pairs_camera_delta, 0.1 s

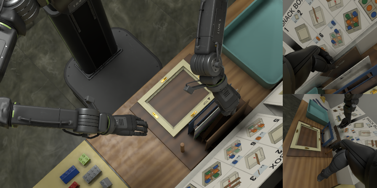R -40 104 1291, 10 33 94, 98 -18 -5, 81, tips 13 -10 103, 18 89 104, 3 90 105, -11 90 102, -24 88 86. L 257 48 1285, 10 34 94, -68 -66 31, 0, tips 13 -34 105, 20 -46 105, 5 -44 105, -8 -33 50, -18 -33 45. Base. Camera 1457, -10 -34 -94

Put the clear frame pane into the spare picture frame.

R: position x=+0 y=+0 z=+0 | L: position x=-6 y=-21 z=-61 rotation rx=+0.1 ry=-0.1 rz=+0.1 thumb thumb_x=+1 thumb_y=-8 thumb_z=-3 index index_x=+0 index_y=+2 index_z=-1 middle middle_x=-1 middle_y=+4 middle_z=-3 ring ring_x=+0 ring_y=+0 ring_z=+0 little little_x=+0 little_y=-1 little_z=-1 | base forward=+0 left=+0 turn_left=+0.0
